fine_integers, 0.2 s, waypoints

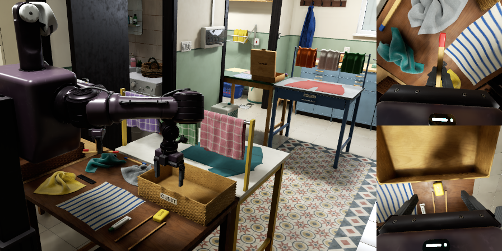R 415 -263 171, 0 -1 -100, 0 -100 1, 110. L 438 176 161, 0 -1 -100, -77 -64 1, 12. Base. Camera -530 -1006 839, 77 54 -34, 58 -81 3
41525,-26321,17063,31360,27,-5,11000,43836,17641,16083,28411,-13246,6,1225,0,0,0

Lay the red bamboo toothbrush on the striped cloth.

41698,-26905,16790,31425,-11,-40,11000,44043,17052,16111,28432,-13277,-33,946,-21,-19,-795
